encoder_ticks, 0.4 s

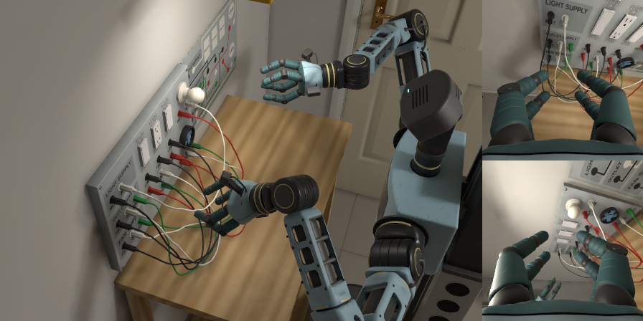R joints 152 52 -106 133 -122 52 70, 462 -55 363, 91 41 -11, 0 -25 -97, 39, tips 19 -28 131, 19 28 131, -19 28 131, -19 -28 131. L joints 153 80 -106 120 -89 81 -42, 466 315 305, 80 -8 -59, 3 -99 17, 40, tips 19 28 131, 19 -28 131, -19 -28 131, -19 28 131. Torso joints 566. Base. Camera 171 964 1169, 23 -66 -71, -94 -34 0
3774,2641,839,3560,661,2640,2848,39,19,-28,131,19,28,131,-19,28,131,-19,-28,131,3792,2962,841,3415,1041,2966,1570,40,19,28,131,19,-28,131,-19,-28,131,-19,28,131,566,0,0,2048

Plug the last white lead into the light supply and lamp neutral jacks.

done
